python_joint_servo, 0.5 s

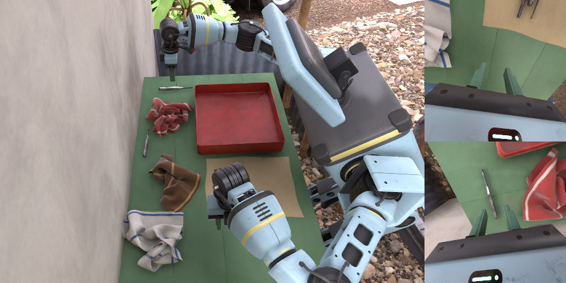R joints 132 50 -90 57 -89 96 -173, 632 -475 85, 2 1 -100, 0 100 1, 36. L joints 133 55 -85 117 100 -98 -27, 462 248 100, 0 -1 -100, -100 1 0, 40. Torso joints 288. Base. Camera 534 737 974, -4 -68 -73, -100 6 0
right.servo_j([2.302, 0.869, -1.565, 1.000, -1.553, 1.682, -3.012])
right.gripper.move(0.036)
left.servo_j([2.326, 0.958, -1.480, 2.046, 1.751, -1.714, -0.470])
left.gripper.move(0.040)
torso.move(0.288)
base.move(0.000, 0.000, 0.000)

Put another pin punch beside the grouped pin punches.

right.servo_j([2.301, 0.866, -1.565, 0.993, -1.553, 1.682, -3.015])
left.servo_j([2.325, 0.956, -1.480, 2.043, 1.751, -1.713, -0.473])
base.move(0.011, 0.000, 0.000)
